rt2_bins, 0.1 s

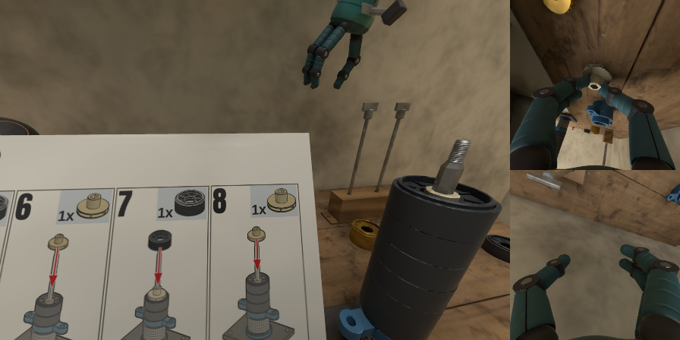R 582 -244 335, 35 15 -92, -37 93 1, 73, tips 0 -46 145, 12 44 147, -12 44 147. L 457 199 29, -20 -47 -86, 98 -7 -19, 16, tips 0 13 144, 12 -14 144, -12 -27 146. Base. Head -10 20. Camera 191 -16 280, 92 -16 -35, -17 -99 0

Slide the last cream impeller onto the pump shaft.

0 128 128 128 128 128 128 107 128 128 128 128 128 128 128 128 128 128 128 128 128 128 128 250 128 128 128 128 128 128 128 128 128 128 128 128 128 128
